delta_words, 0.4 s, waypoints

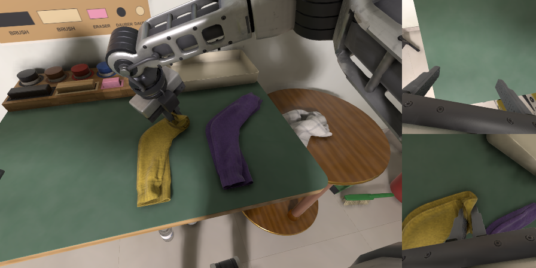R -67 342 367, 25 93 27, 63 -37 68, 11. L -378 261 161, 4 97 25, 99 0 -15, 110. Base. Head -15 48. Camera 1150, 0 74 67, 100 0 0

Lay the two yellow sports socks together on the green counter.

R left 3 up 2 near 3 tipaway 5 tipright 5 close 1 L right 0 B500500500
